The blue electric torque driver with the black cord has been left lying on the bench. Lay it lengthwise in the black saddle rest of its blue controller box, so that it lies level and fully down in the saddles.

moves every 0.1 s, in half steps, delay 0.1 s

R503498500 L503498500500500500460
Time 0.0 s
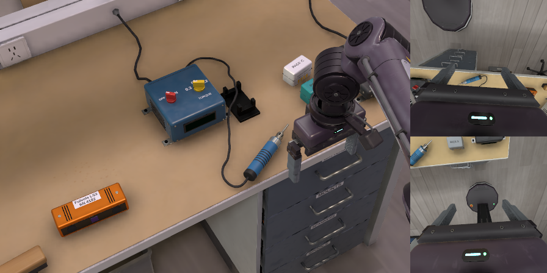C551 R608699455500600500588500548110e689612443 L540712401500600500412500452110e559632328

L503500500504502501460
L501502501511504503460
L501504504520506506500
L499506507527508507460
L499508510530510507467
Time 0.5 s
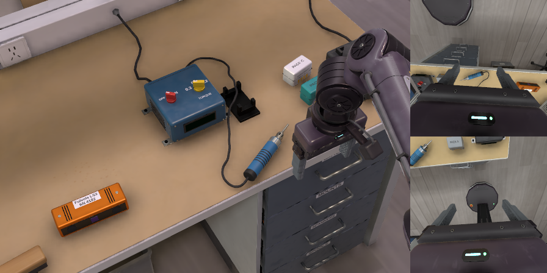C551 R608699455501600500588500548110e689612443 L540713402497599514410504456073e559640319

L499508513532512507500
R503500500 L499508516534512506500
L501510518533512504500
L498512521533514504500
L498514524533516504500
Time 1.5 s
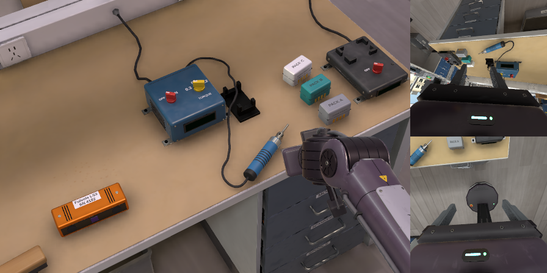C551 R608699455500600500588500548110e688612443 L536723419506573568402516491054e564663302

L485546573521526493500
L484552578513530490500
L483556579504532490500
L484554575497530492500
L486552568490530493500
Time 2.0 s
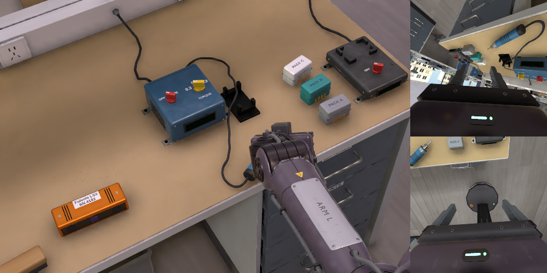C551 R608699455501600500588500548110e689612443 L531738440532564570405525521054e539676322

R506498497 L487546558483530494500
L488540548479528496500
L490534538476524498500
L491530531473522501500e477526630
L494528523470522507500e485498627
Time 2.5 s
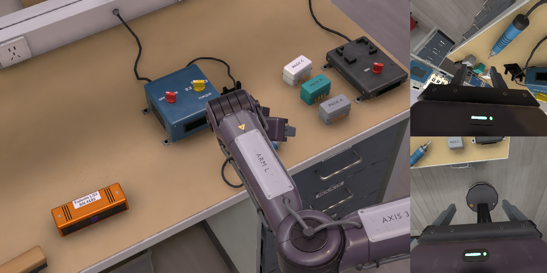C551 R608699455501600500588500548110e689612443 L527750453550574545415535539054e527692356

L493522516469520511500e495474617
L493520510470518515500e504458603
L489516506472514520500e508448591
L487514501473512524500e512450578
L487512499474512525500e515456569
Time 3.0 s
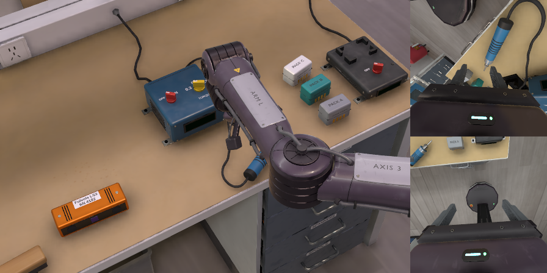C551 R608699455501600500588500548110e689612443 L524756456545588517417535543054e527684378

L490512496477512528500e519466559
L492512494480510528500e517474545
L493510493481510530500e517474540
L494508491483510531500e517476537
L494508491484512532500e517474531
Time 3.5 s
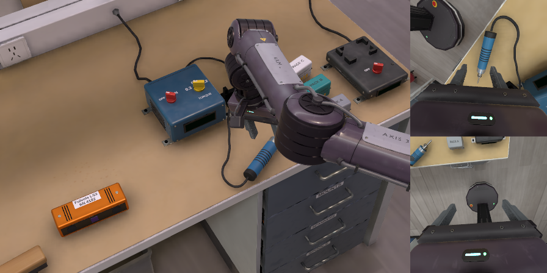C551 R608699455501600500588500548110e689612443 L520759455518598493414519547054e532673392

L493508490486512531500e518472530
L496504490489512528500e517474526
L497502492491510525500e517476526
L497502492493508521500e514482520
L499502493494506514500
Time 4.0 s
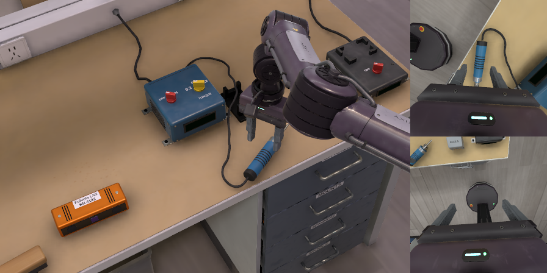C551 R608699455501600500588500548110e689612443 L518761453491598482416503554054e536666398

L501500496497504508500
L503500497497502506500
hold
hold
hold
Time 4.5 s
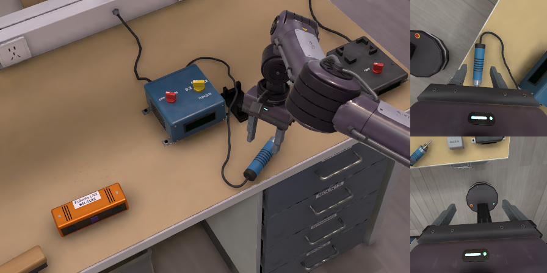C551 R608699455501600500588500548110e689612443 L518762452487597480417500556054e537665399

hold
hold
L504496499
L506496497
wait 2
L501500499
L501510499
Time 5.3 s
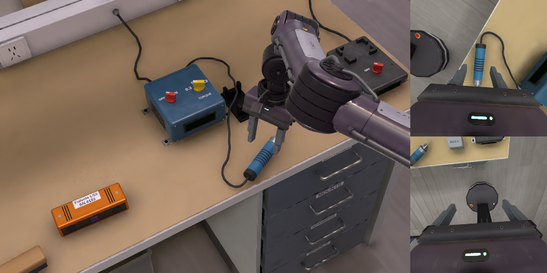C551 R608699455501600500588500548110e689612443 L518762452487597480417500556054e536665399

L501522499501502501500
L503538500
L501548499
L501546499
L501534499
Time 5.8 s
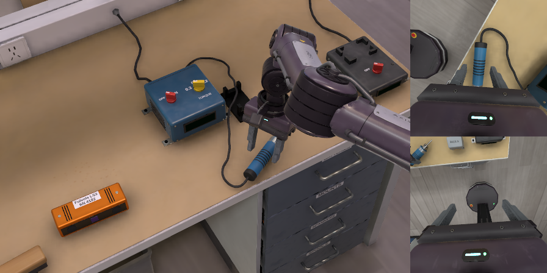C551 R608699455501600500588500548110e689612443 L518772452486597480417500556054e536671400

L504520499
L504510499
hold
hold
L501498499500500500464
hold
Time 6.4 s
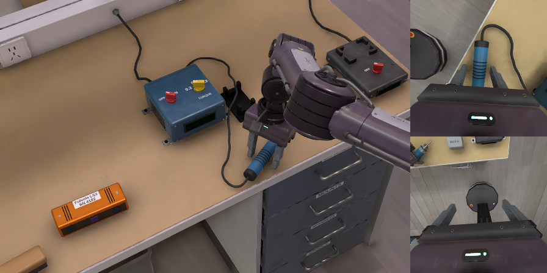C551 R608699455501600500588500548110e689612443 L518776452486597481417500556054e536673401

hold
hold
hold
hold
hold
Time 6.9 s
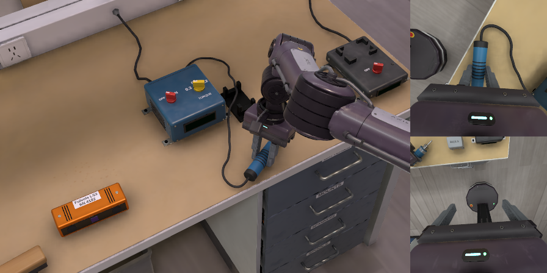C551 R608699455501600500588500548110e689612443 L518776452486597480417500556029e536673401

hold
L504482499
L504466499
L501450501500506500500
L503444500499514501500
L503446503499524501500e507466499
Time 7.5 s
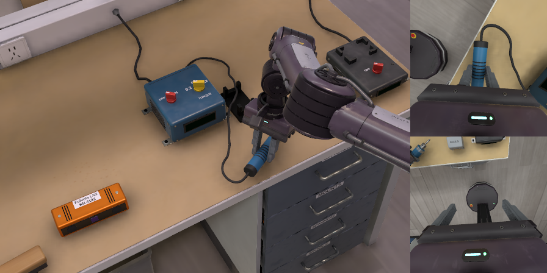C551 R608699455501600500588500548110e689612443 L518768452486597481419500559029e536668399

L501454507500532500500
L500456511500536500500
L500458514500536500500
L500460520501536501500
L501464524501536501500
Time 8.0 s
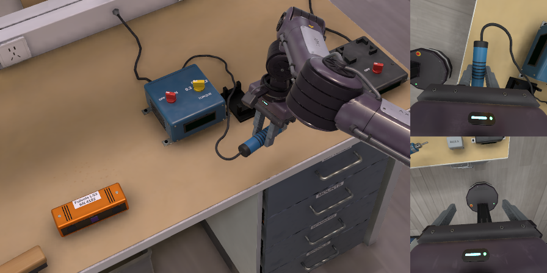C551 R608699455501600500588500548110e689612443 L518757455480597486442500581029e537660397

L501468530500536500500
L501472533500536500500
L498474535501538501500
L498478538501538501500
L497482540500536500500e520490526
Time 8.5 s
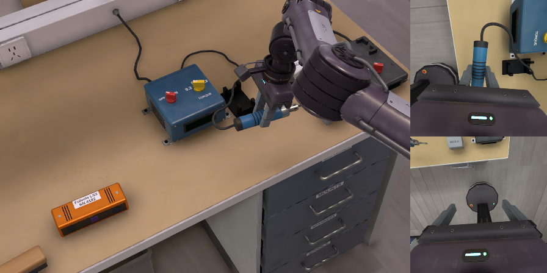C551 R608699455501600500588500548110e689612443 L517750465477597494475499597029e540657399

L497486540500536500500
L497488542501536501500
L496490541501536501500
L494494540501536501500e507518524
L494496540501536501500e503526523
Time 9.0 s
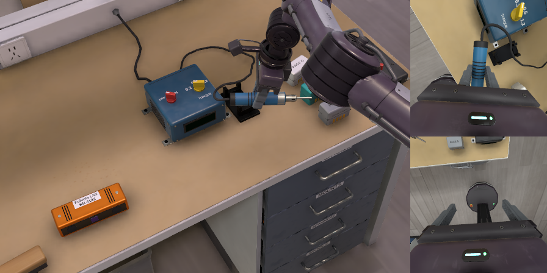C551 R608699455501600500588500548110e689612442 L515747476476597503510500600029e543657405

L491498540500536500500e504530524
L490498538500536500500e507528524
L488502537501536501500e510524527
L488504537501536501500e513524527
L488506537501536501500e514530531
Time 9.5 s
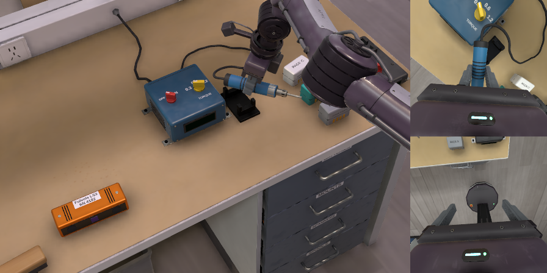C551 R608699455501600500588500548110e689612442 L511748488478597511543500590029e545663410

L489510534501538501500e514534531
L487514530501538501500e517536534
L489520528501536501500e518536530
L491526523501536501500e521536530
L494528517500536500500e518540527
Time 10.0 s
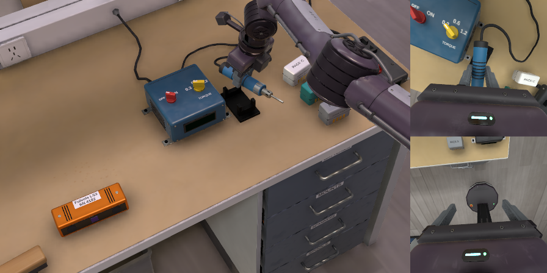C551 R608699455501600500588500548110e689612442 L507754497483597518572500569029e548672417

L499524510500530500500e513534521
L501522504501524501500
L503516500501518501500
L504512496500512500500
L504506496500506500500
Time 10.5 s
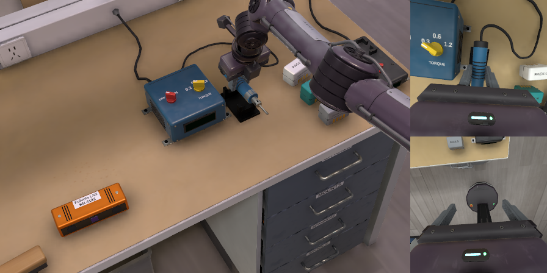C551 R608699455501600500588500548110e689612443 L506761500488597521587500550029e549677418

L506504497500502500500
L504502499
hold
hold
hold
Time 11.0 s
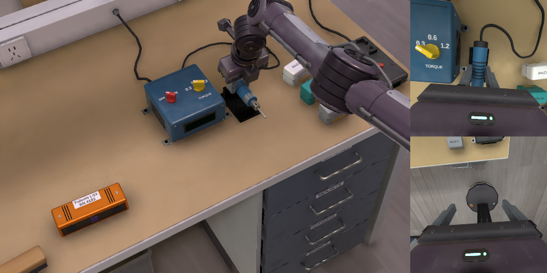C551 R608699455501600500588500548110e689612443 L506763500488597521587500549029e549678419

hold
L506496494
hold
L506494494
hold
hold
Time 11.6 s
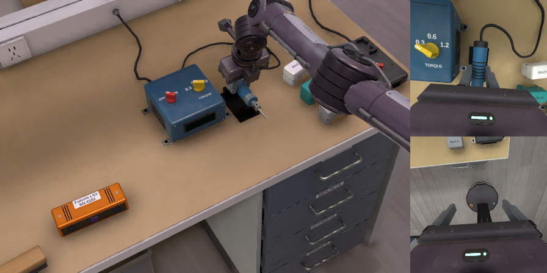C551 R608699455501600500588500548110e689612443 L506762500488597521587500549029e549677418

hold
L503506494500502500500
L501516496
L503520497
L506520497
L504516496
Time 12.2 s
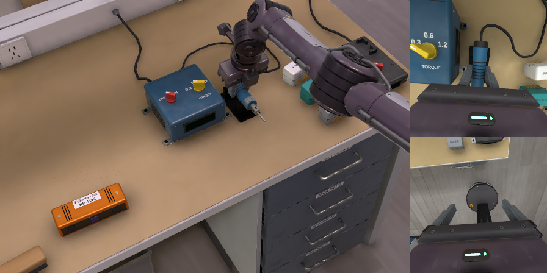C551 R608699455501600500588500548110e689612443 L506767499489597521588500548029e549680419

L504512496
hold
L503502497499500501525
hold
L504500496500500500500
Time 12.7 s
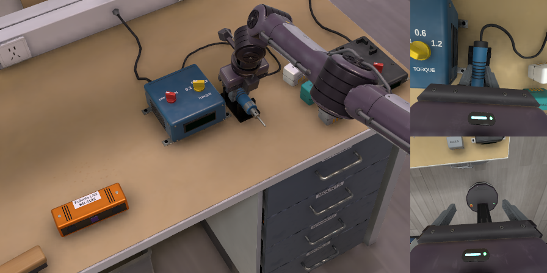C551 R608699455501600500588500548110e689612443 L506770500488597521588500548029e551683420

hold
hold
hold
hold
hold
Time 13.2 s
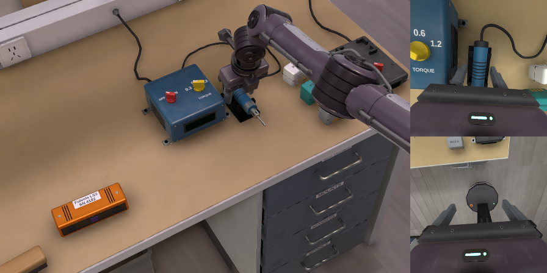C551 R608699455501600500588500548110e689612443 L506770500489597521588500548054e551683420

L504480496
L504458496
L504436496
L509422492
L520412483
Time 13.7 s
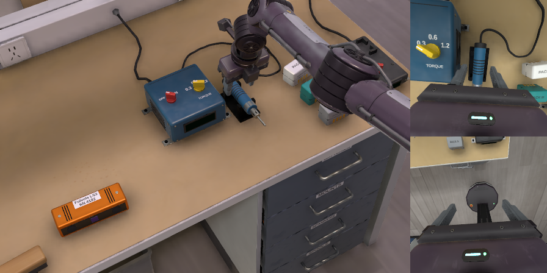C551 R608699455501600500588500548110e689612443 L506757499488597521588500548054e548675418

L531412475
L536426470
L534444472
L527464479
L518478487
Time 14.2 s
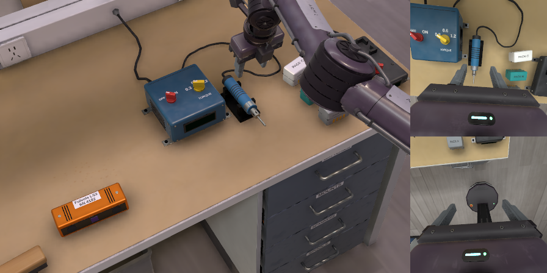C551 R608699455501600500588500548110e689612443 L514740493488597521588500548054e542662406

L510488493
hold
hold
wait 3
L503500500
hold
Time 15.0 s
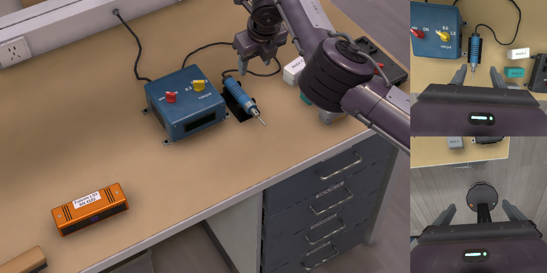C551 R608699455501600500588500548110e689612443 L515738492488597521588500548054e542661406

hold
hold
hold
hold
hold
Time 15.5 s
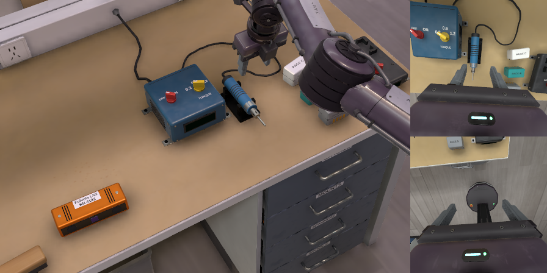C551 R608699455501600500588500548110e689612443 L515739492488597521588500548054e542661406

hold
hold
hold
hold
hold
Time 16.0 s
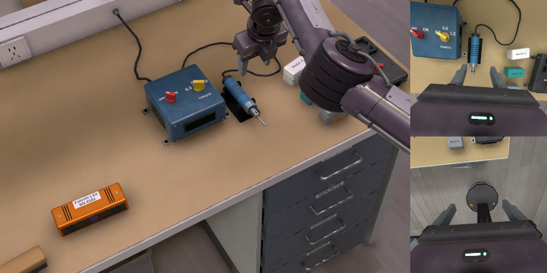C551 R608699455501600500588500548110e689612443 L515739492488597521588500548054e542661406

done
